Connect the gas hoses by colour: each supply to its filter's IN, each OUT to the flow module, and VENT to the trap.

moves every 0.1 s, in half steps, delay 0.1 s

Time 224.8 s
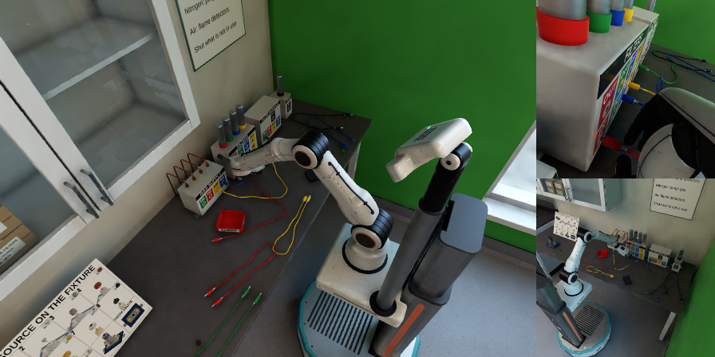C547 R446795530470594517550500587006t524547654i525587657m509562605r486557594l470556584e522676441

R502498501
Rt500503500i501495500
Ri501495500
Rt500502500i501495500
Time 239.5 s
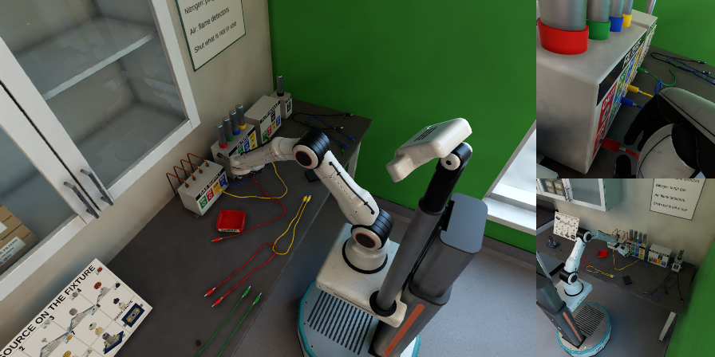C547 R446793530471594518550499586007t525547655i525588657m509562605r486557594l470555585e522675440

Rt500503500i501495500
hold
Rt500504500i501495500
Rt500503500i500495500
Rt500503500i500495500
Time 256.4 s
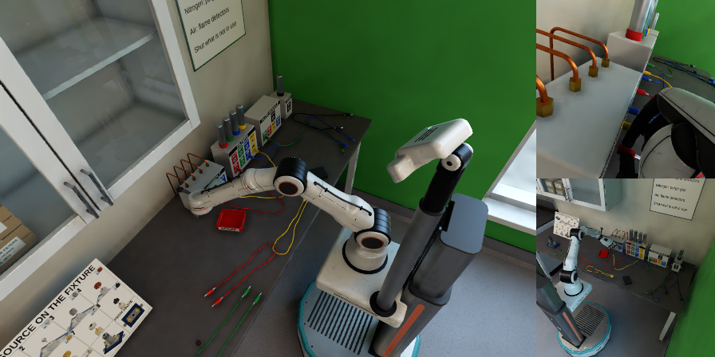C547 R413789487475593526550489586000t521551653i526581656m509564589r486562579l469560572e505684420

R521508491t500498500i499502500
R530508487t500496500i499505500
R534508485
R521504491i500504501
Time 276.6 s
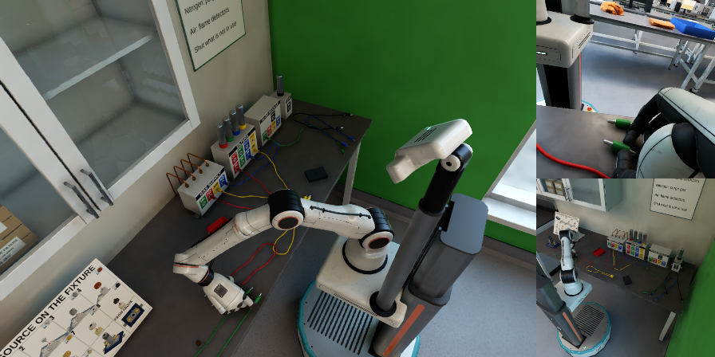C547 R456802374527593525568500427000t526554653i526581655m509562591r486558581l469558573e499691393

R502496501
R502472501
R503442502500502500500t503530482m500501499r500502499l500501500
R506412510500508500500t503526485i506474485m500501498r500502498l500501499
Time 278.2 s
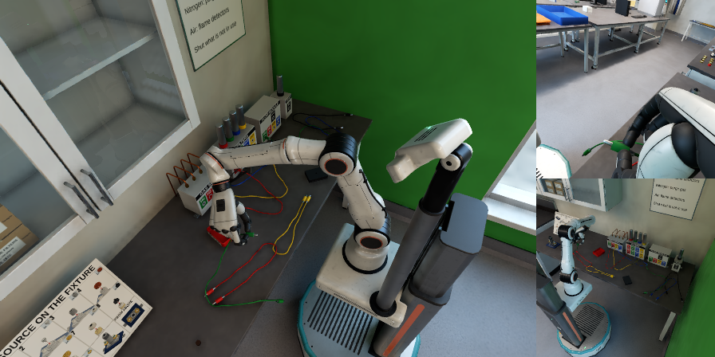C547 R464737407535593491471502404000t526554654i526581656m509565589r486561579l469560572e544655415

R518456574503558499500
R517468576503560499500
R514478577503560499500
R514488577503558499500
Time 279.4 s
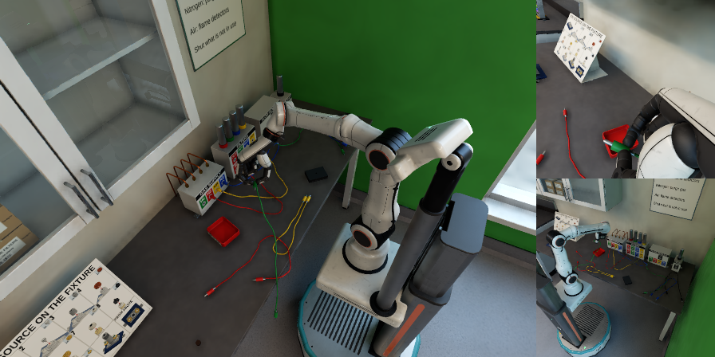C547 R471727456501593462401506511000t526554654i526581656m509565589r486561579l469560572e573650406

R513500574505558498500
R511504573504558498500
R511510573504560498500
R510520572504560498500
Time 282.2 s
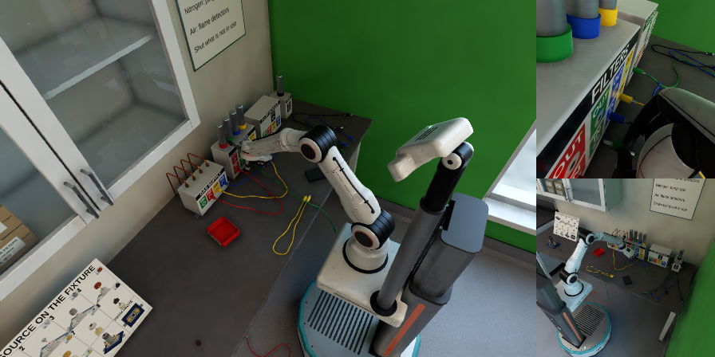C547 R454793542466594510551510586000t526554654i526581656m509565589r486561579l469560572e527675447

Rt502523487i505477487m500501496r499501497l500501497
Rt502520489i504480489
R496498495t501516492i503484492m500500499r500501498l500500499
R497500494m500499502r500500501l501499501
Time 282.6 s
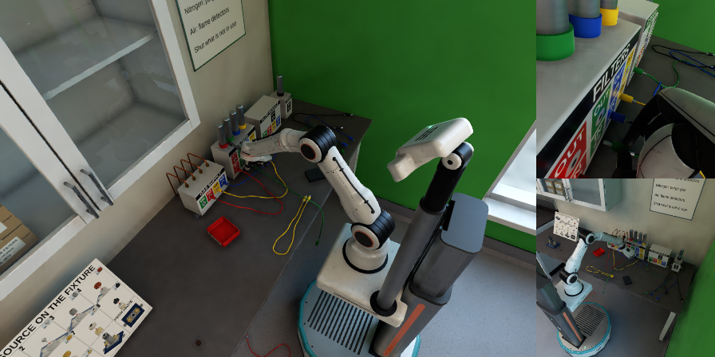C547 R454793542466593510551509586000t526554654i526581656m509565585r485562577l468561570e527675447

R498500495
hold
Rm500500502r500500501l501500501
hold
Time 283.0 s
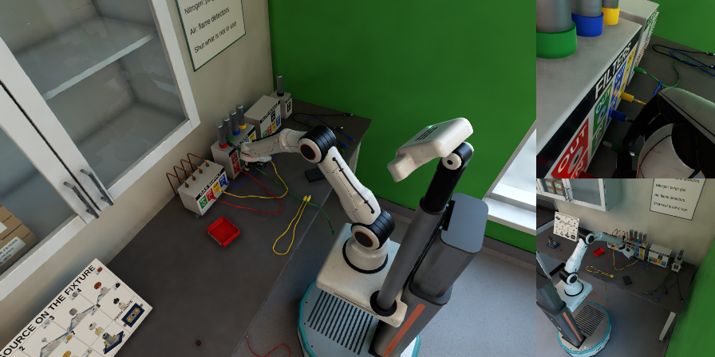C547 R453793542466593510550509586000t525553655i526581656m509564587r486562578l468560571e527675447

hold
R498496499
R496492500
R495492502
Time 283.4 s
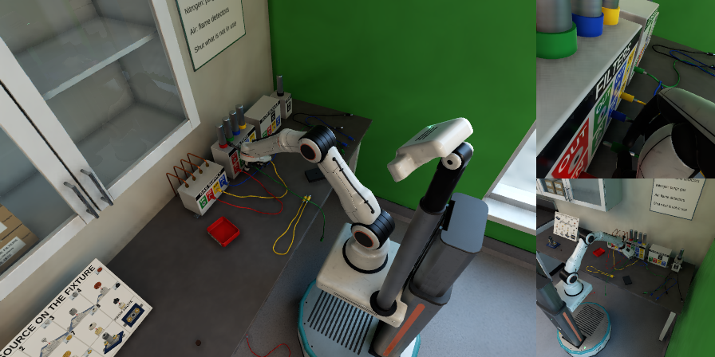C547 R453793542466593510550509586000t525553655i526581656m509565589r486562579l468560571e527675447

R492496502
R491498504
R488498505
R491498504
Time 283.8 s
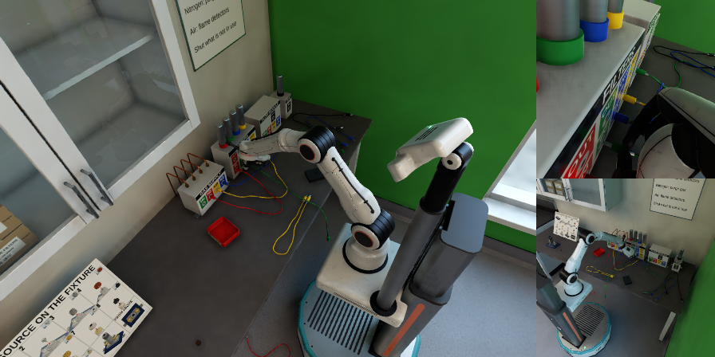C547 R451792543466594510550509586000t525553655i526581656m509565589r486562579l468560571e526677447

R492498502
R491498504t502519490i504481490l501499501
R488498505t503523487i505478487
R486498504t504526485i505475484
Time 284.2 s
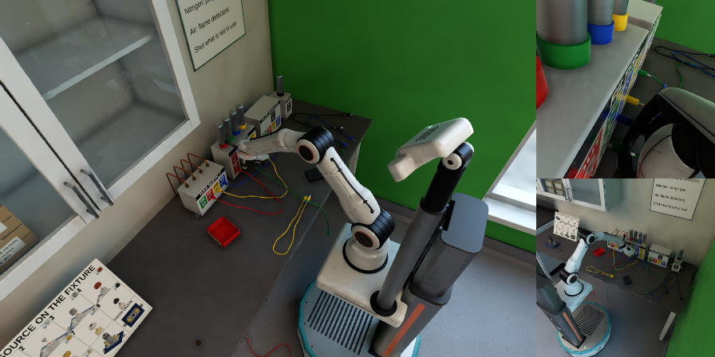C547 R450792544466594510551509586000t524554654i526581656m509565589r486562579l469560572e525678448

Rt505529483i506472482
R495500502t506532480i507470479
Rt506533479i507468478
hold
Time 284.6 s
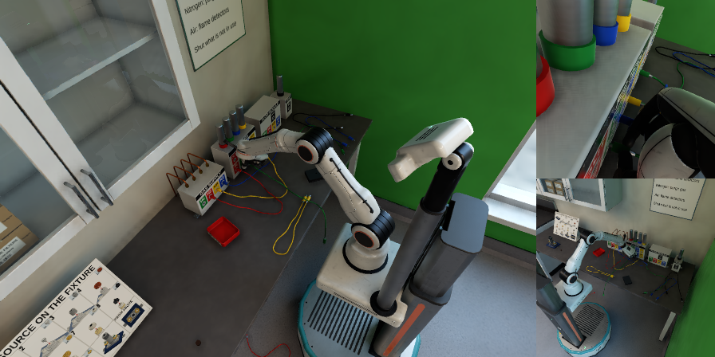C547 R449792544466594510551509586000t524554654i526581656m509565589r486562579l469559572e525678448

R495498502
R495502502t503518491i504482491
R497506501t500499500i500499500
R497506501500498500500i499501500
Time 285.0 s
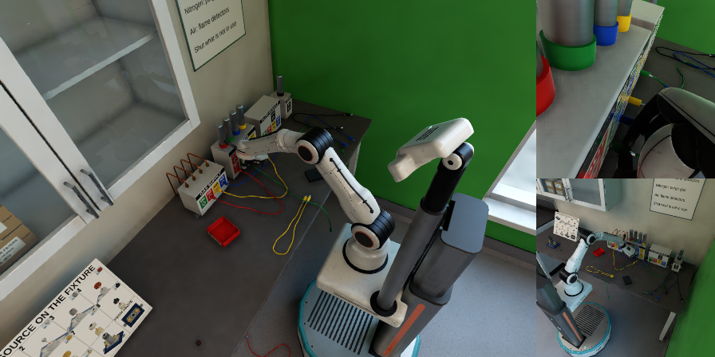C547 R449792544466593510551509586000t525554655i530581657m509565589r486562579l469559572e525678448

R497506501t499498500i495502499
R504508498t501499500i499503500
R510508494t501498499i499504500
R517510491t500495499i498507500m500498506r500497504l501498505
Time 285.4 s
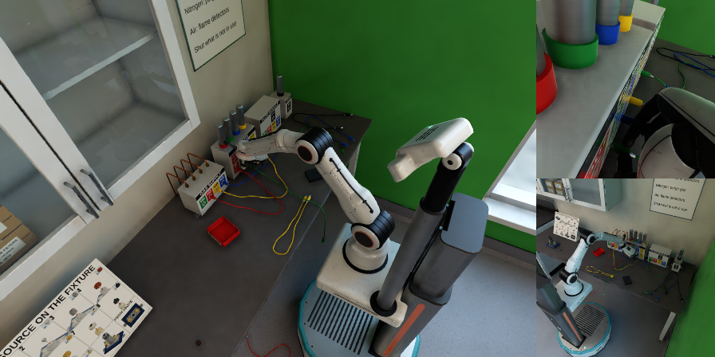C547 R449793544466593510550509586001t524551655i527582656m509565589r486562579l469559572e525678448

R520510489t500495499i498507500m500499508r500498504
R515508490t500495500i498507501m500499508r500497509l501498508
Rr500499505l501499506
Rt499497501m500500503l500500504
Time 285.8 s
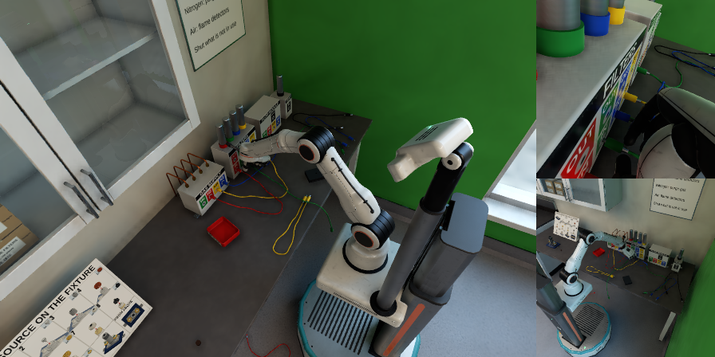C547 R452794542466593510550509586007t525546654i525587655m509563596r486559584l469557577e526677447

R505502498i498504502m500500503r500500503l500500502
Rt498498501m500500503l500500503
Rm500500503r500500503
Rt498499501m500500503r500500503
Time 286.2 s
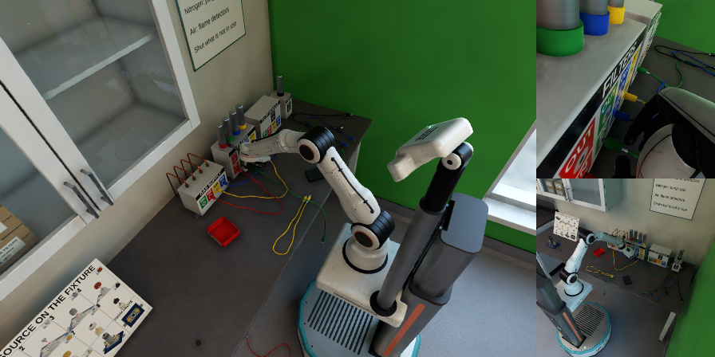C547 R452794542466594510550509586009t525545654i525588656m509563600r486558590l469556583e526676447

Rm500500503l501499501
R504502498t499505500i500496500m500499504r500499503l501499501
R504500498
R501498498i500495500r500499501
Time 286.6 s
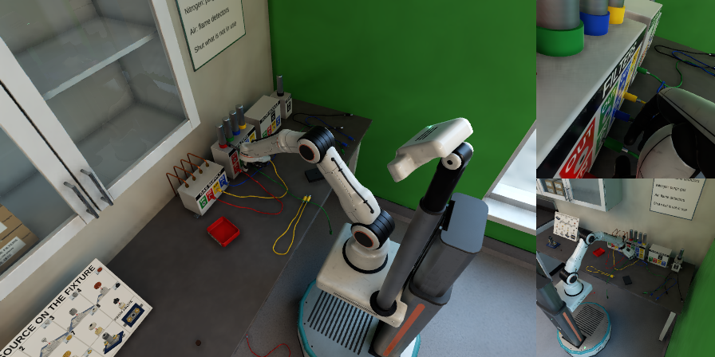C547 R452794542466594510550509586007t525546655i525587657m509562603r486558593l470556584e526676447

R493496501t500503500i501495500
R486496501t500502500i500495500
R482496499t500503500i501495500
R482496499t501503498i501495497
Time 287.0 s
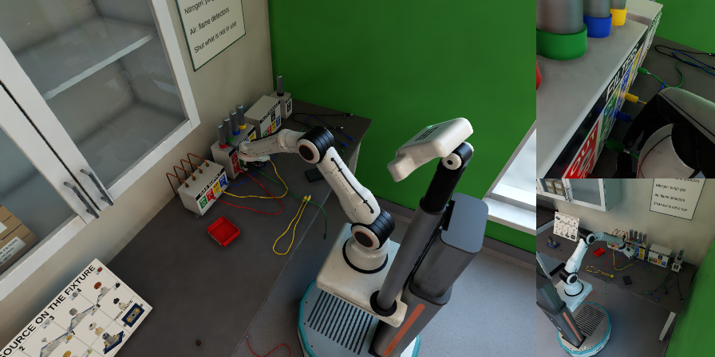C547 R451794543466594510550509586000t524551655i526582657m509561605r486557594l470555585e525677448

R481498501t503516492i504482490m500501497r500501497l500501497
R481500501t506528484i506471480m500500495r500500496l501500496
Rt508533480i507466476r500500496l501501496
Rm500500495r500500496l501501496
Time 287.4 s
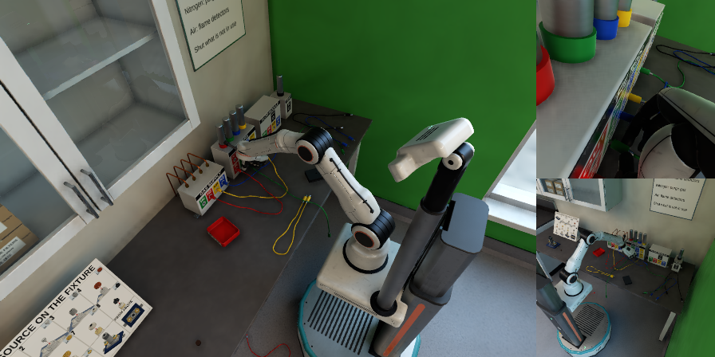C547 R449793543466594509550510586000t522553653i528581657m509562602r486557591l470556582e524678448

R487498499t508531481i507467477m500500496r500500496l501501496
Rm500500496r500500496
Rt508530482m500500496r500501496l500501497
Rm500500496r500501496l500501497
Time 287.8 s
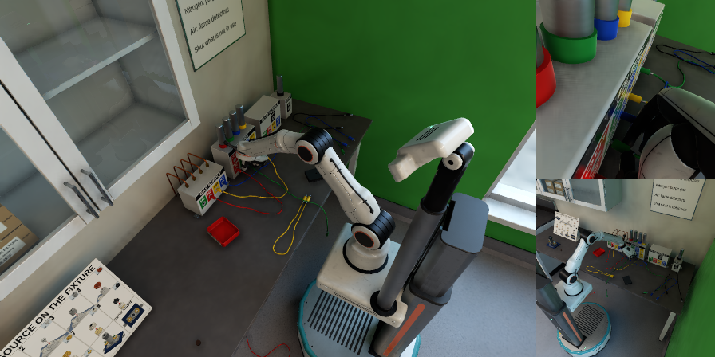C547 R449793543466593509551510586000t521554653i526582657m509562596r486557586l470557577e524678448

Rm500500496r499501496l500501497
R486498501m500501496r499501496l500501497
R483498502
R482496504
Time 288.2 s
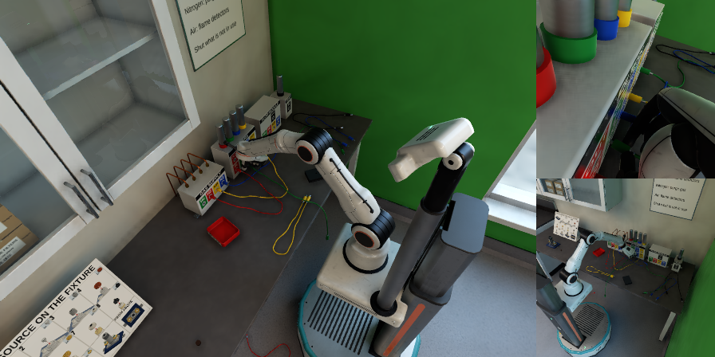C547 R449793543466593509551510586000t520554653i526582657m509562591r486558581l469558574e524678448

R481496505m500501498r500502499l500501499
R481496505
hold
hold
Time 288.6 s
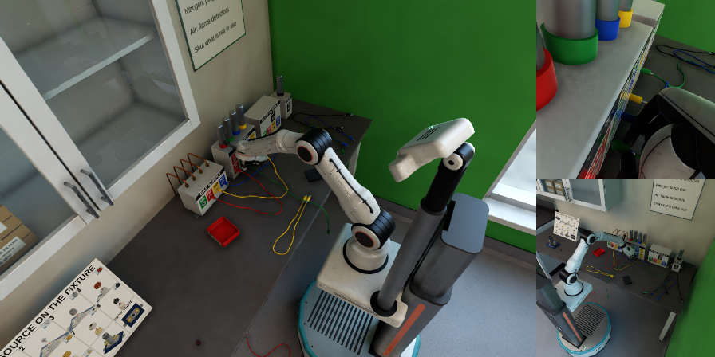C547 R449793543466593510551510585000t520554653i526582657m509563589r486560580l469560572e524679448

hold
hold
R482494504
R481494505
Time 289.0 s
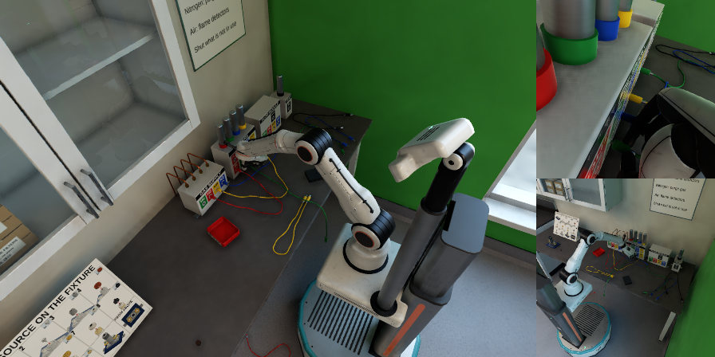C547 R449793543466593510551510585000t520554652i526582657m509564589r486560580l469560572e524679448

R480492507
hold
R483492506
hold
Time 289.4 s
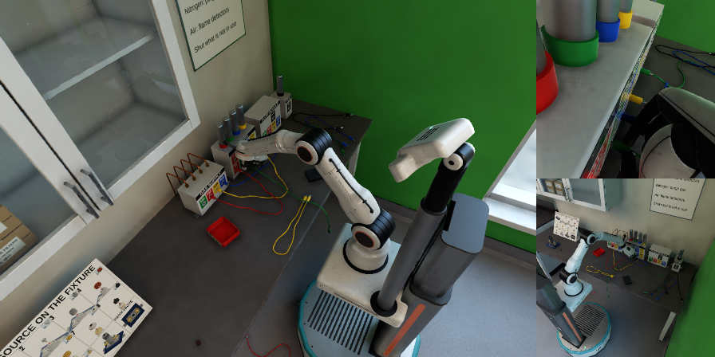C547 R448793544466593510551510585000t520554652i526582657m509564589r486560580l469560572e524679448

hold
hold
hold
hold
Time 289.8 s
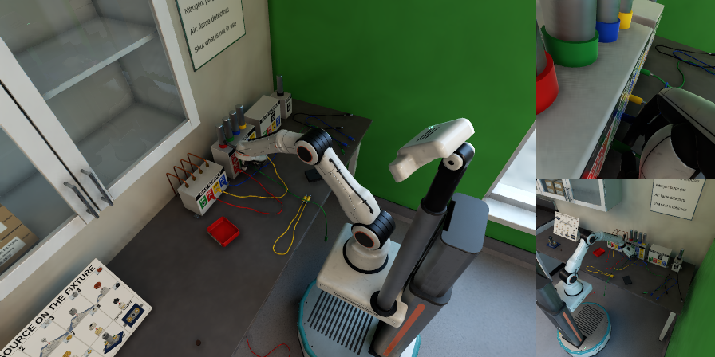C547 R448793544466593510551510585000t520554653i526582657m509564589r486560580l469560572e524679448

R478492506
R477492508
R474492508
R479494504
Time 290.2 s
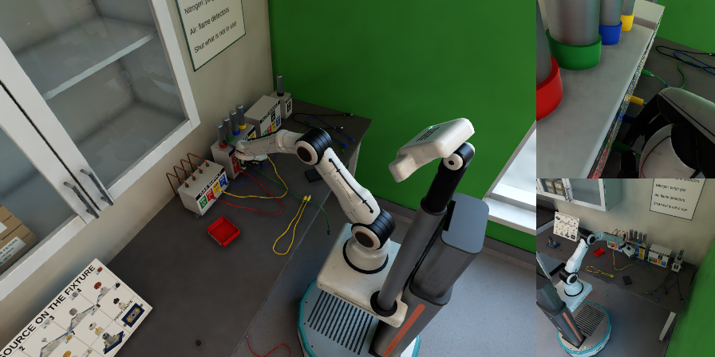C547 R448793544466594510551509585000t519554653i526582657m509564589r486560580l469560572e523679449

hold
hold
hold
hold
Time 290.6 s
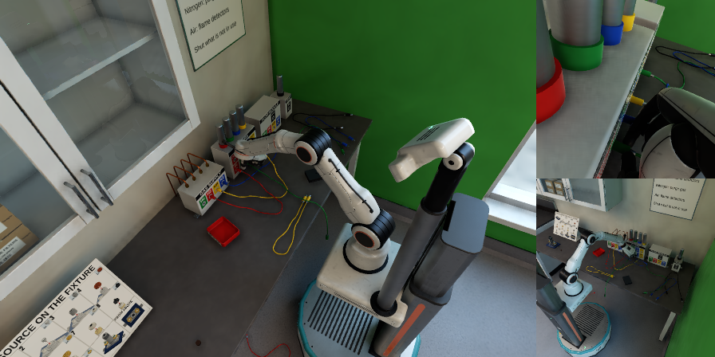C547 R448793544466594510552509585000t519554652i526582657m509564589r486560580l469560572e523680449

hold
hold
hold
hold
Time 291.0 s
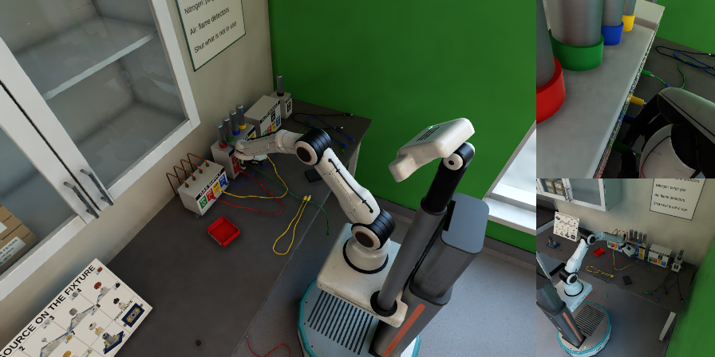C547 R448793544466594510552509585000t519554652i526582657m509564589r486560580l469560572e523680449

hold
hold
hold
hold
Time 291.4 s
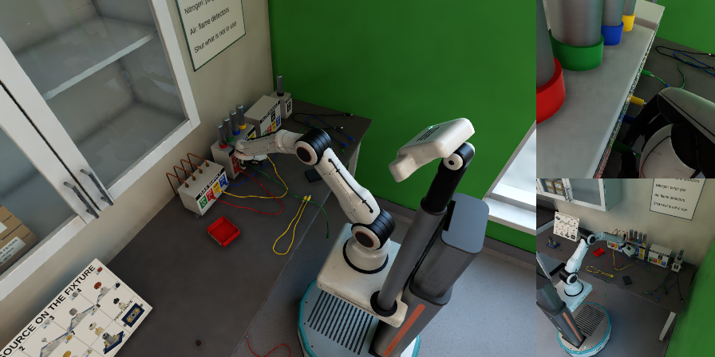C547 R448793544466594510552509585000t519554652i526582657m509564589r486560580l469560572e523680449

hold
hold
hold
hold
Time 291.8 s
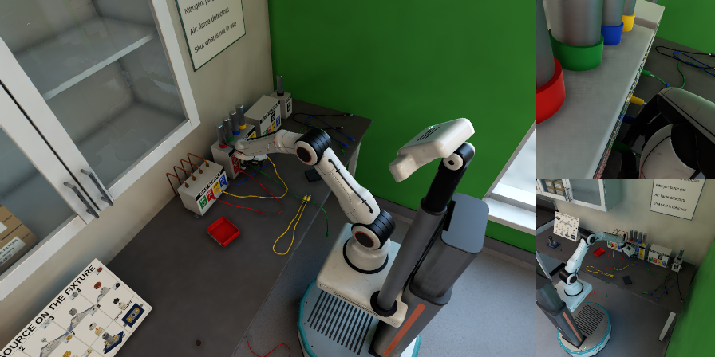C547 R448793544466594510552509585000t519554652i526582657m509564589r486560580l469560572e523680449

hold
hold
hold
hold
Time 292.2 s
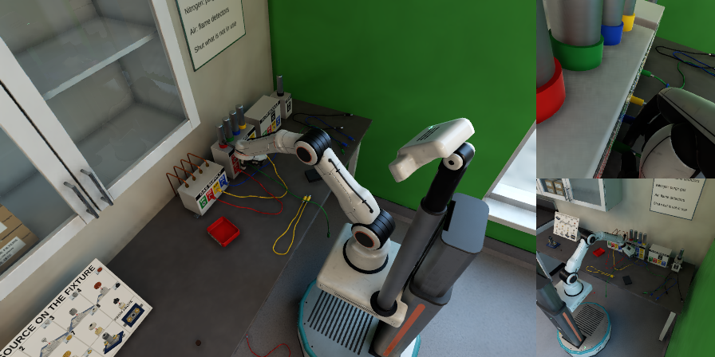C547 R448793544466594510552509585000t519554652i526582657m509564589r486560580l469560572e523680449

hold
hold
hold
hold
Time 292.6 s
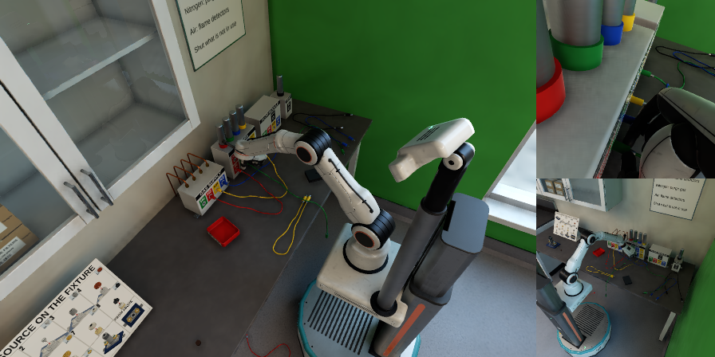C547 R448793544466594510552509585000t519554652i526582657m509564589r486560580l469560572e523680449

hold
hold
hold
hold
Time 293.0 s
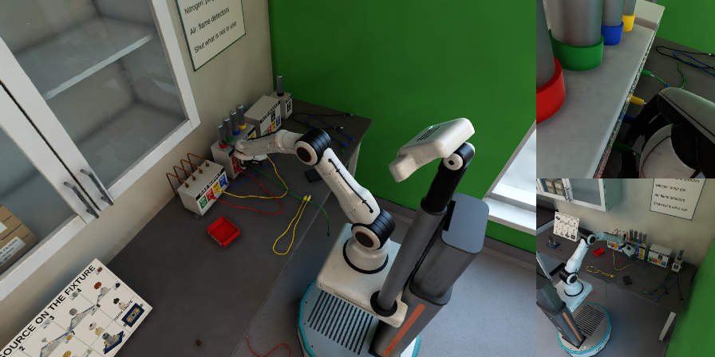C547 R448793544466594510552509585000t519554652i526582657m509564589r486560580l469560572e523680449

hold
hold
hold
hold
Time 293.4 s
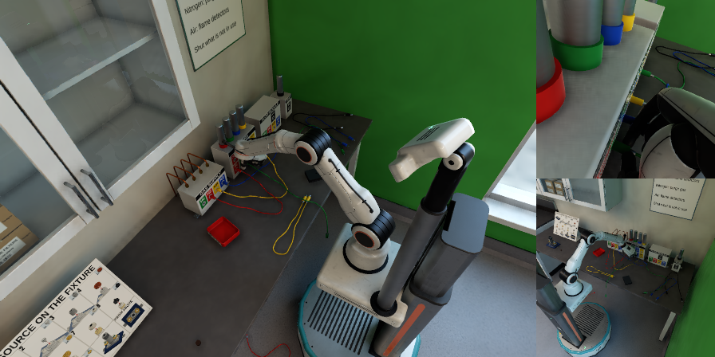C547 R448793544466594510552509585000t519554652i526582657m509564589r486560580l469560572e523680449

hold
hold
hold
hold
